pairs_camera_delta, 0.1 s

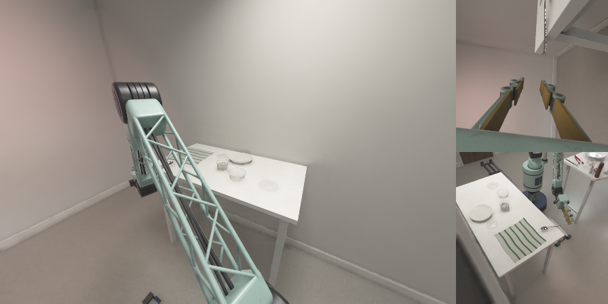R -634 146 1044, -64 -10 76, 13 96 24, 48. Base. Camera 1474, 0 -92 -39

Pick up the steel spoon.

position x=+0 y=-13 z=-7 rotation rx=-9.0 ry=+2.8 rz=-7.2 grip=+3 | base forward=+0 left=+0 turn_left=+0.0
